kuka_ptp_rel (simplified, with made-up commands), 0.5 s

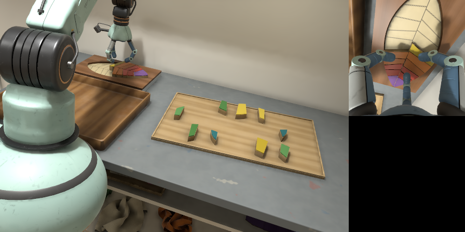R joints -13 54 60 2 61 21, 604 165 74, -6 5 -100, 99 -14 -7, 55, tips 0 -35 137, 31 17 137, -31 18 137. Torso joints 278. Base. Camera -535 -459 600, 82 25 -51, 35 -93 10

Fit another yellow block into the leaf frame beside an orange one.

PTP_REL {A1 9.69, A2 -10.88, A3 21.34, A4 0.46, A5 -10.82, A6 -31.41}
GRIP(55.4)
